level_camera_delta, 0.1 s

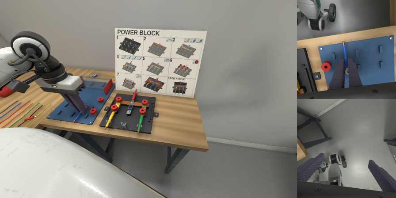R 408 179 16, 0 100 0, 69 0 -73, 128. L -295 346 272, 0 100 0, -99 0 15, 11. Base. Camera 365, 0 71 70, 100 0 0

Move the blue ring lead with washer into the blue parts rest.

R500500500 L500500500500500500509 B500500500
